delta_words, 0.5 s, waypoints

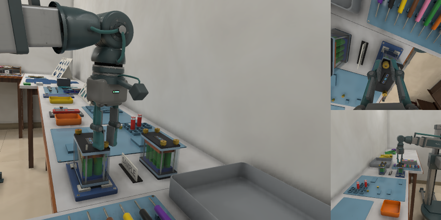R -115 170 472, 0 100 0, -60 0 -80, 22. Base. Camera 1086, 2 19 98, 100 -9 0

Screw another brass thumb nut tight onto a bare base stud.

R left 1 ccw 50 B500500500
